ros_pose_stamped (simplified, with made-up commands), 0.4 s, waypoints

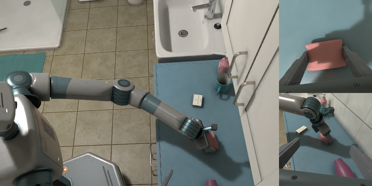R 568 -334 1114, 62 59 -51, 68 -73 -2, 128. L 781 -155 865, 44 -7 -90, -17 -99 0, 84. Camera 418 -508 2156, 10 49 -86, 93 -35 -9
right_pose: {position: {x: 0.5676, y: -0.3338, z: 1.1139}, orientation: {x: -0.811, y: -0.314, z: -0.456, w: 0.188}}
right_gripper: {position: 0.1280}
left_pose: {position: {x: 0.7813, y: -0.1554, z: 0.8648}, orientation: {x: 0.971, y: -0.081, z: 0.226, w: 0.017}}
left_gripper: {position: 0.0840}

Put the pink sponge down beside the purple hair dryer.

right_pose: {position: {x: 0.5676, y: -0.3339, z: 1.1139}, orientation: {x: -0.811, y: -0.315, z: -0.457, w: 0.187}}
left_pose: {position: {x: 0.7105, y: -0.1490, z: 0.8628}, orientation: {x: 0.972, y: -0.081, z: 0.222, w: 0.020}}
left_gripper: {position: 0.0827}
